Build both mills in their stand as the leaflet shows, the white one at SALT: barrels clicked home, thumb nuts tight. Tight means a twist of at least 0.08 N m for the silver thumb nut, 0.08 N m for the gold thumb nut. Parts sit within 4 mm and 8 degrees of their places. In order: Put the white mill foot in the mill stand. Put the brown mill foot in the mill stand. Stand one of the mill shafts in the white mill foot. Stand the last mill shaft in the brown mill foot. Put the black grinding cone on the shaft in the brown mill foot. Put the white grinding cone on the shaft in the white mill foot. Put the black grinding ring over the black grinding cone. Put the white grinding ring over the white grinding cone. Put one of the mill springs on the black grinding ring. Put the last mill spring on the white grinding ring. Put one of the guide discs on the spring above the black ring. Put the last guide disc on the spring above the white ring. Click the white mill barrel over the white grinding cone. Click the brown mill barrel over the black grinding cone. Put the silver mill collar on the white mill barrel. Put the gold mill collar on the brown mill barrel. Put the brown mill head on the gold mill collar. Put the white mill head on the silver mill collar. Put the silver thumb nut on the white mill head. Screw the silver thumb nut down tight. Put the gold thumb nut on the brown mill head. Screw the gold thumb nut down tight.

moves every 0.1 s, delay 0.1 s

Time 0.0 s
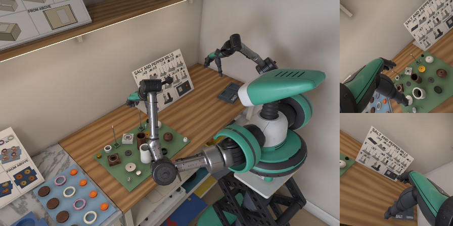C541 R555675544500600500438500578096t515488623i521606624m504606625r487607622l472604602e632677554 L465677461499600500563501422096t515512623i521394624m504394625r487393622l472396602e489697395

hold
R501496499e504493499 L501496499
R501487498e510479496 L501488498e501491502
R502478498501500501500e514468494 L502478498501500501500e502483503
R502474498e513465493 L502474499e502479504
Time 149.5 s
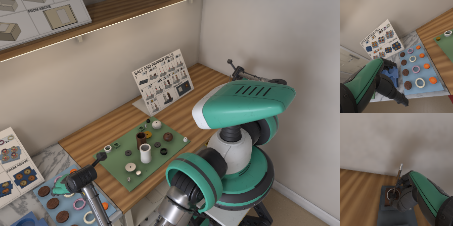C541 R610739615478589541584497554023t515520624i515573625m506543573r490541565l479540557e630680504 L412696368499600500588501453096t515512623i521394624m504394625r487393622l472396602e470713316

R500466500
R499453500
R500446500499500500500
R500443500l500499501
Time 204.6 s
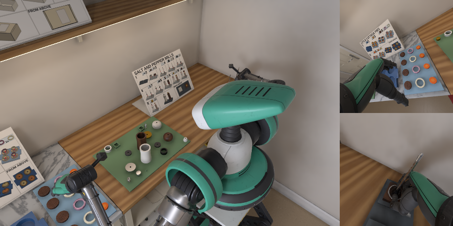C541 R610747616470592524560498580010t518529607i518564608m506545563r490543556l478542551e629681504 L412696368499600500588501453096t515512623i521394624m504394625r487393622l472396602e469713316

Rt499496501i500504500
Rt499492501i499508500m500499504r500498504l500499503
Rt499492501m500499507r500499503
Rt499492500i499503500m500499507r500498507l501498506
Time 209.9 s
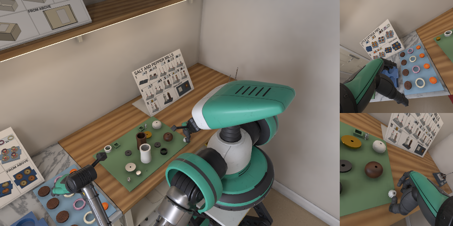C541 R518750488500600500481500598019t517523606i517571607m506543574r490540566l478539559e592699514 L412696368499600500588501453096t515512623i521394624m504394625r487393622l472396602e469713316

R500513500e499501499
R500508500
R500504500
hold
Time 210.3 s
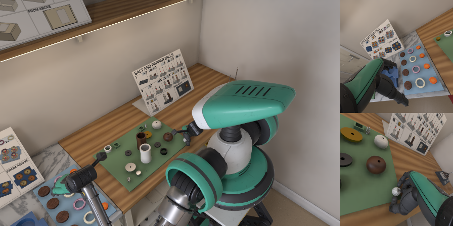C541 R518755488500600500481500598019t517523606i517571607m506543574r490540566l478539559e592700513 L412696368499600500588501453096t515512623i521394624m504394625r487393622l472396602e469713316

hold
R500501500500500499500i500501501
hold
hold
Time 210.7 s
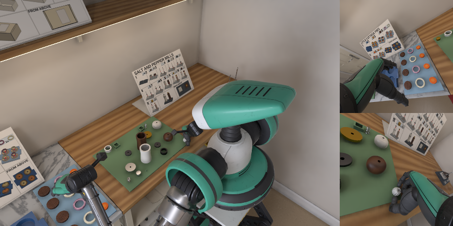C541 R518755488500600500481500598018t517523606i517570607m506543574r490540566l478539559e592700513 L412696368499600500588501453096t515512623i521394624m504394625r487393622l472396602e470713316

Rt500502500i500498501
Rt500505500i500496501
Ri500496501
R501501499i500496501
R501500499i500496501
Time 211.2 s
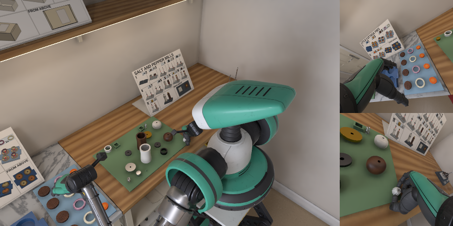C541 R518755488500600500481500598012t517527606i517567607m506543574r490540566l478539559e591700513 L412696368499600500588501453096t515512623i521394624m504394625r487393622l472396602e470713316

R501498499t500501500i500496500
R500495499i500500501
R500492500t500501499i500498499m500500499r500500499
R500490500t500504498i501495497m500500497r500500497l501500498
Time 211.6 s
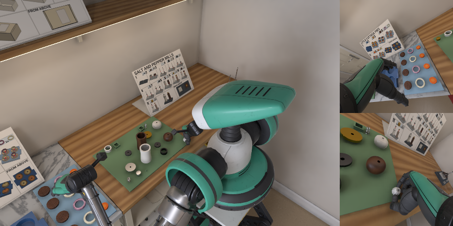C541 R518754488500600500481500598011t517528606i517565608m506543574r490540566l478539559e591700513 L412696368499600500588501453096t515512623i521394624m504394625r487393622l472396602e469713316

R500491500t501506497i502492496
R500493500i501494497m500500497r500500497l501501497
R500495500t501507498i501492497m500500497r500500497
Rt500507498m500500497r500500497l500500498
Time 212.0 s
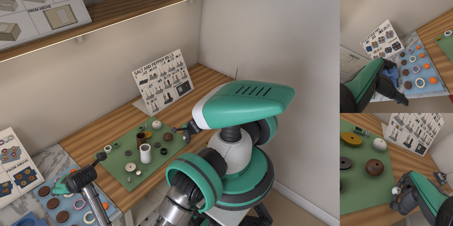C541 R518751488500600500481500598009t518529606i518564607m506543571r490540563l479540556e591699514 L412696368499600500588501453096t515512623i521394624m504394625r487393622l472396602e469713316

Rm500500497r500500497l500500498
R500500500m500500497r500500497l500500498
hold
Rm500500497r500501498l500501498
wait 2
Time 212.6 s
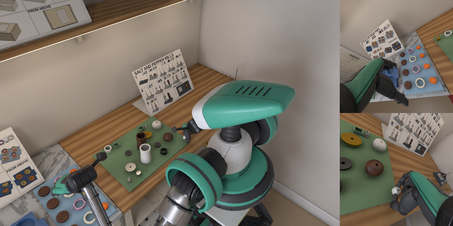C541 R518751488500600500481500598009t518530606i518564608m506543566r490540558l478541553e591699514 L412696368499600500588501453096t515512623i521394624m504394625r487393622l472396602e469713316

R505496511500503500500m500501498r500501498l500501498
R511491523500508500500
R517486536500513500500
R520482544500516500500m500501500r499502499
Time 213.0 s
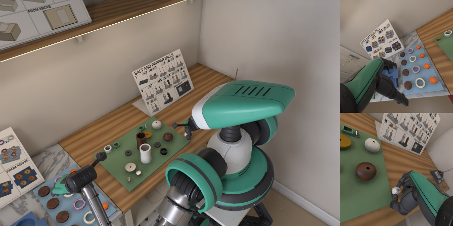C541 R521748494500600500488500599009t518530606i518564608m506544563r490542556l478542551e595697514 L412696368499600500588501453096t515512623i521394624m504394625r487393622l472396602e469713316

R523480548500517500500e531478499
R524480549500517500500
R525480548501518500500
R527481547501518500500
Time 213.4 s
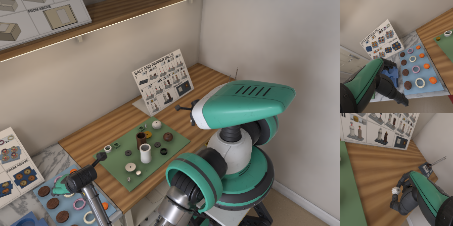C541 R530740514500600499513501599009t518530606i518564608m506545563r490543555l478542551e608689513 L412696368499600500588501453096t515512623i521394624m504394625r487393622l472396602e469713316

R529481546500518499500
R530481546500518499500
R530481545501518500500
R532481544501518500500
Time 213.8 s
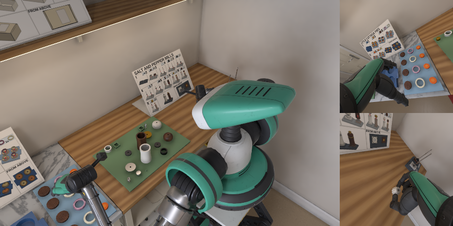C541 R543732534500600499538501592009t518530606i518564608m506545563r490543555l478542551e617683511 L412696368499600500588501453096t515512623i521394624m504394625r487393622l472396602e469713316

R534482543500518499500
R535482542500518499500
R536482540501518500500
R537483539501518500500
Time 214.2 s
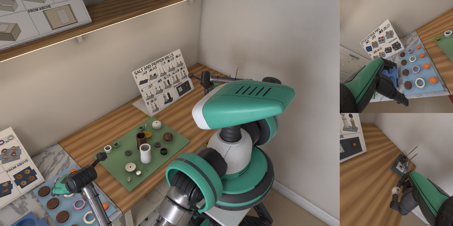C541 R557725552500600499561501579009t518530606i518564608m506545563r490543555l478542551e623680508 L412696368499600500588501453096t515512623i521394624m504394625r487393622l472396602e469713316

R539483538501518500500
R540483538501518499500
R541484537501518499500
R541485535500518499500e498494502
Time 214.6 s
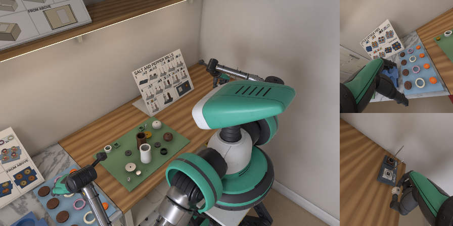C541 R573718568500600499580500560009t518530606i518564608m506545563r490543555l478542551e625678507 L412696368499600500588501453096t515512623i521394624m504394625r487393622l472396602e469713316

R542484534500518500500e495494503
R540484532501517500500e492499504
R533489525501514499500e491501505
R523493518501509499500
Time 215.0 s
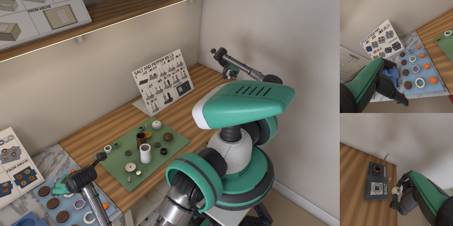C541 R590711582499600499592501538009t518530606i518564608m506545563r490543555l478542551e623677509 L412696368499600500588501453096t515512623i521394624m504394625r487393622l472396602e470713316

R511496510501504499500
R503498503
hold
hold
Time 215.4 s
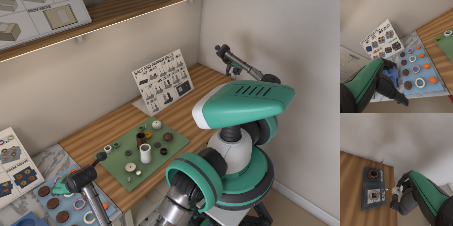C541 R595710586500600499594500533009t518530606i518564608m506545563r490543555l478542551e620677510 L412696368499600500588501453096t515512623i521394624m504394625r487393622l472396602e470713316

hold
R498501505
R497503509500501500500
R496503512t499506498i502491496
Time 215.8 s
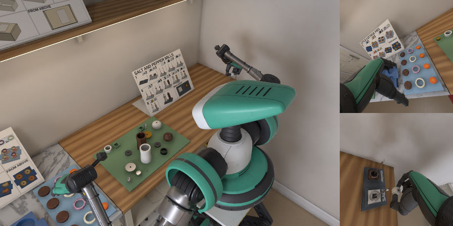C541 R594710587500600500594500533009t518530606i518564608m506545563r490543555l478542551e620677510 L413696368499600500588501453096t515512623i521394624m504394625r487393622l472396602e470713316

R497503511
R498504507
R500504502
R501505500
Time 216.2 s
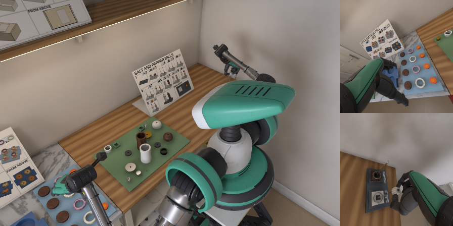C541 R593712591500600499595500532009t517530607i518563608m506545563r490543555l478542551e615678512 L412696369499600500588501453096t515512623i521394624m504394625r487393622l472396602e470713316

R501507500
R500509500
R500510500501500500500
R500511500504500501500
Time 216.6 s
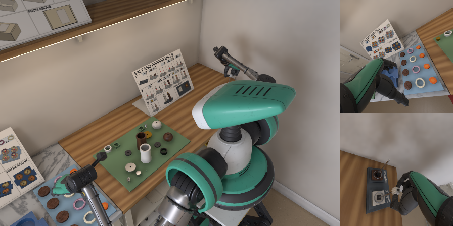C541 R593715591500600500595500532009t517530607i518563608m506545563r490543555l478542551e616678512 L412696368499600500588501453096t515512623i521394624m504394625r487393622l472396602e470713316

R500512499508500502500
R501512499512500504500
R501512499514500505500
R501513500515500506500
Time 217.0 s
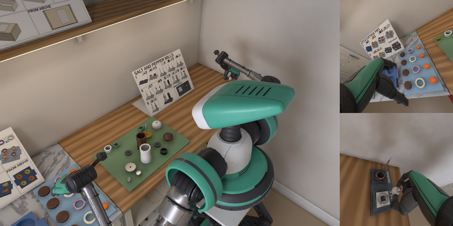C541 R593721591496599513595499532009t517530607i518563608m506545563r490543555l478542551e621679509 L412696368499600500588501453096t515512623i521394624m504394625r487393622l472396602e470713316

R500515500515500506500
R500518499514500505500
R500521499512499504500
R500527500
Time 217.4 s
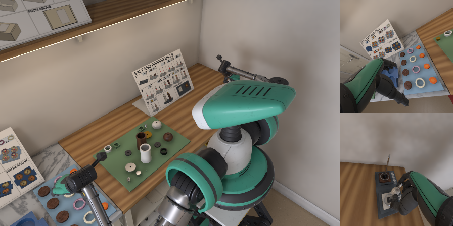C541 R593727592489594533595500532010t517530607i518563608m506545563r490543555l478542551e630678504 L412696368499600500588501453096t515512623i521394624m504394625r487393622l472396602e470713316

R500533500502500501500
R500537500
R500536500
R500525500
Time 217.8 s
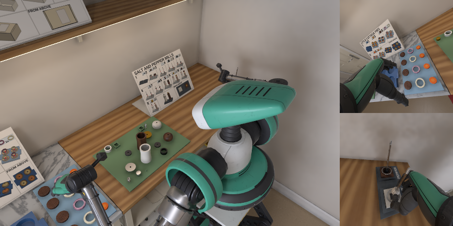C541 R593741592488592536595500532010t517530607i518563608m506545563r490543555l478542551e630679504 L412696368499600500588501453096t515512623i521394624m504394625r487393622l472396602e470713316

R501514500
R501507500
R500505500
hold
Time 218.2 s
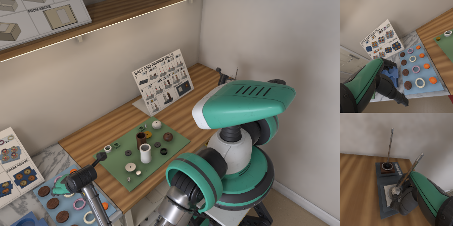C541 R593747592488592537595500532010t517529607i518563608m506545563r490543555l478542551e629680504 L412696368499600500588501453096t515512623i521394624m504394625r487393622l472396602e470713316

hold
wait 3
Rt500503498i500496498
Rt499500500i500499500
Rt500499500i500501500
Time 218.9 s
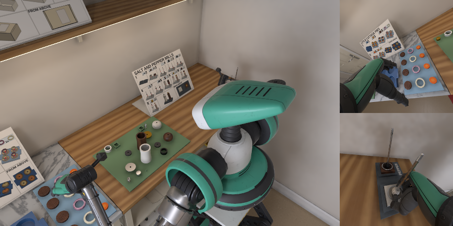C541 R593747592488592537595500532010t517529607i518563608m506545563r490543555l478542551e629680504 L412696368499600500588501453096t515512623i521394624m504394625r487393622l472396602e470713316

Rt500498500i500502500
Rt500497500i500503500
Rt500496500i500503500
Rt499492502i499508501m500499504r500498504l500498503
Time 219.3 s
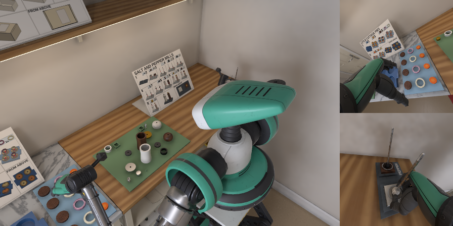C541 R593747592488592537595500532012t517528606i518565607m506545563r490543555l478542551e629681504 L412696368499600500588501453096t515512623i521394624m504394625r487393622l472396602e470713316

Rt499491502i498508501m500500506r500499503l500499503
Rt499492501i498508501m500500506r500498507l501498506
Rt499492500i498506501m500500506r500499504l501499503
R497495500i499500500m500499505
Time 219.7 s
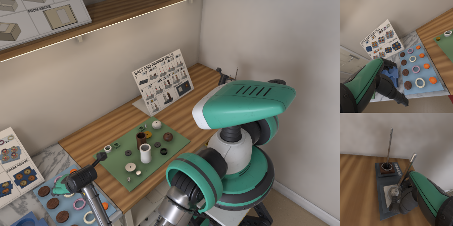C541 R594747592488592537595500532020t518524606i517573608m506545568r490542560l478540554e629680504 L413696368499600500588501453096t515512623i521394624m504394625r487393622l472396602e470713316

R497483499t498493501i500497500m500499504r500500502l500500502
R497468499t499494501
R500453500t500502500r500500502
R501445500t501505500r500500502l501500502
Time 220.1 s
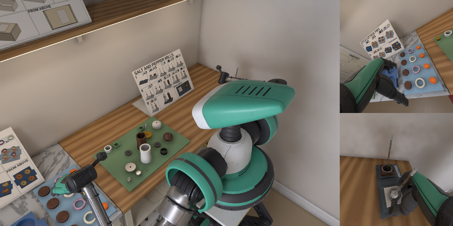C541 R593741592487592537595500532026t516517607i517572608m506544574r490541563l478540557e630679504 L412696368499600500588501453096t515512623i521394624m504394625r487393622l472396602e470713316

R500443500
R497444499500499500500
R493445497r500499501
R485450492500496500500
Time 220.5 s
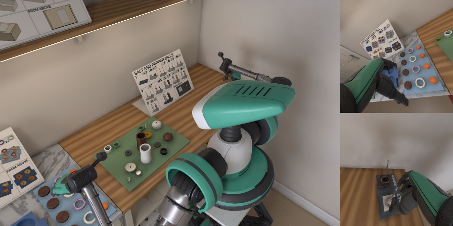C541 R593717591487592537595500533021t517522607i517572608m506544574r490541565l479539559e632676502 L413696368499600500588501453096t515512623i521394624m504394625r487393622l472396602e470713316

R474458485500493500500
R464471478500490500500
R456486474501488500500
R453499473500487500500
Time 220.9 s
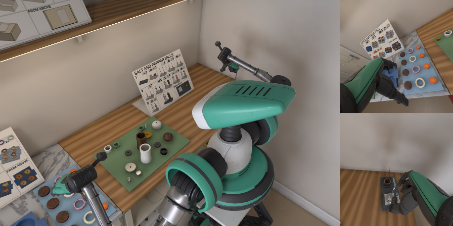C541 R583700585484592536591500541020t517522607i517572608m506544574r490540566l479540559e630675504 L412696368499600500588501453096t515512623i521394624m504394625r487393622l472396602e470713316

R452507473500488501500
R453511472500488501500
R453513471500487501500e491502507
R454512470500486501500e488501507
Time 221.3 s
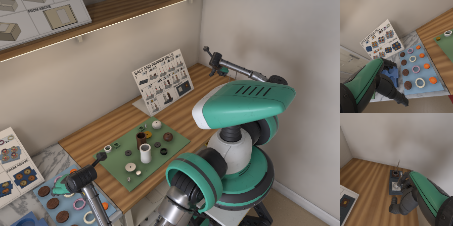C541 R563701574478592533582500557020t517522607i517572608m506544574r490540566l479540559e627677506 L412696368499600500588501453096t515512623i521394624m504394625r487393622l472396602e470713316

R456511469500487501500
R457513466500487500500
R459514465500487500500
R461514464500486501500
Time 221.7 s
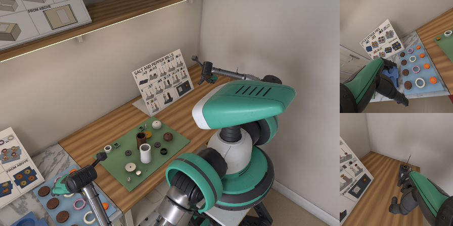C541 R544706560471591529570500571020t517522607i517572608m506544574r490540566l479540559e621678509 L412696368499600500588501453096t515512623i521394624m504394625r487393622l472396602e470713316

R463514462500486501500
R464514459500486501500
R466515458500487501500e481506507
R468516457500487501500
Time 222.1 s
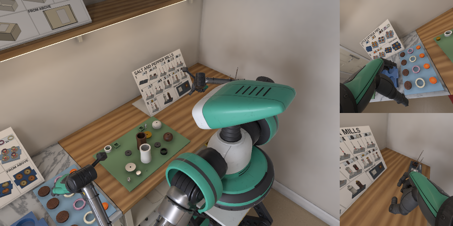C541 R527712544466591523554499584020t517522607i517572608m506544574r490540566l479540559e614682512 L412696368499600500588501453096t515512623i521394624m504394625r487393622l472396602e470713316

R470516456500486501500
R473516454499486500500
R475516452499487500500
R477516451500487501500
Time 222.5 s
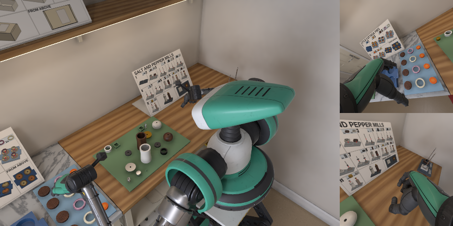C541 R515719525461591516537500593020t517522607i517572608m506544574r490540566l479540559e605686515 L412696368499600500588501453096t515512623i521394624m504394625r487393622l472396602e469713316

R480517451500487501500e476513501
R481517451500487501500e475511501
R482517450500488501500
R483518449500488500500
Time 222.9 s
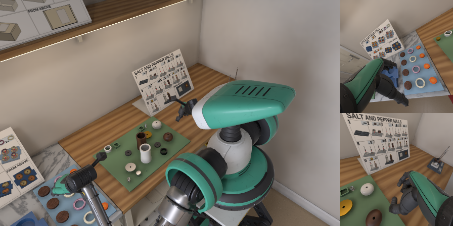C541 R506726504458590509519500598020t517522607i517572608m506544574r490540566l479540559e594691515 L412696368499600500588501453096t515512623i521394624m504394625r487393622l472396602e469713316

R484517449499487500500
R484517450499487501500e467515493
R484517451500488501500e466514491
R486514457500489501500e469513490
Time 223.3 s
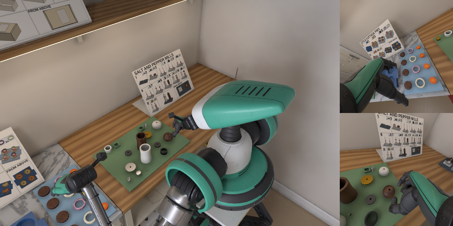C541 R499734482457590500501500600020t517522607i517572608m506544574r490540566l479540559e580699513 L412696368499600500588501453096t515512623i521394624m504394625r487393622l472396602e469713316

R489510467500492501500e477510491
R494507480499495500500
hold
R500501499
